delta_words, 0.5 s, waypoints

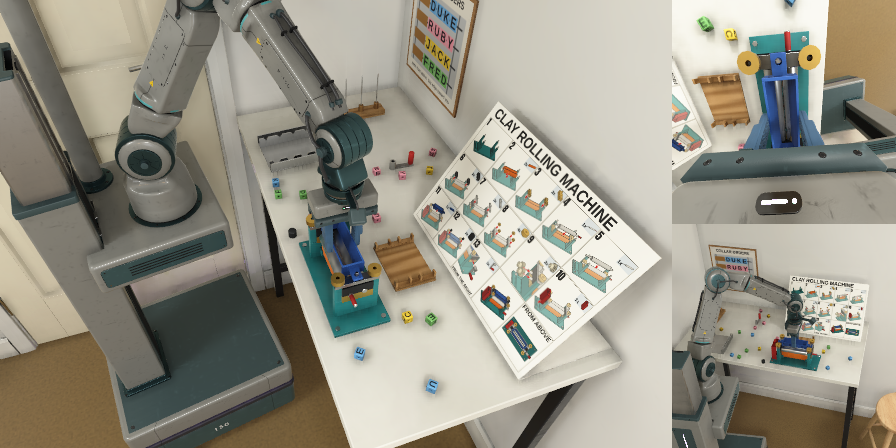R 11 678 617, 0 100 -1, -95 0 -33, 41. Camera 796, 0 72 70, 100 0 0

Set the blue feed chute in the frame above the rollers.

R down 5 open 14
